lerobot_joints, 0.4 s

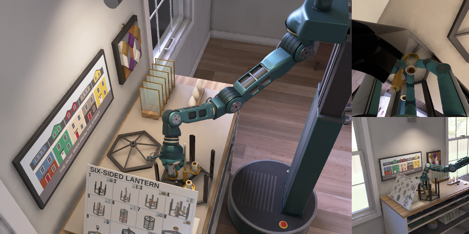R joints -43 55 47 35 -79 122, 474 459 928, -1 2 -100, 20 -98 -2, 26, tips 0 -20 152, 19 11 152, -18 11 153. Torso joints 672. Base. Camera 174 1265 2116, 23 -66 -71, -95 -30 -3
{"j1.pos": -43.3, "j2.pos": 54.9, "j3.pos": 46.8, "j4.pos": 34.7, "j5.pos": -79.4, "j6.pos": 122.1, "grip.pos": 18, "thumb_x.pos": 0.0, "thumb_y.pos": -20.4, "thumb_z.pos": 152.3, "index_x.pos": 19.3, "index_y.pos": 11.1, "index_z.pos": 152.2, "middle_x.pos": -18.4, "middle_y.pos": 10.6, "middle_z.pos": 153.2, "t1.pos": 672.5, "forward.pos": 0.0, "left.pos": 0.0, "turn_left.pos": 0.0}

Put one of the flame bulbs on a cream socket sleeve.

{"j1.pos": -43.3, "j2.pos": 55.0, "j3.pos": 48.0, "j4.pos": 34.5, "j5.pos": -80.5, "j6.pos": 122.9, "grip.pos": 20, "thumb_x.pos": 0.0, "thumb_y.pos": -22.9, "thumb_z.pos": 152.3, "index_x.pos": 19.7, "index_y.pos": 11.2, "index_z.pos": 152.2, "middle_x.pos": -20.2, "middle_y.pos": 11.6, "middle_z.pos": 152.2, "t1.pos": 672.5, "forward.pos": 0.0, "left.pos": 0.0, "turn_left.pos": 0.0}
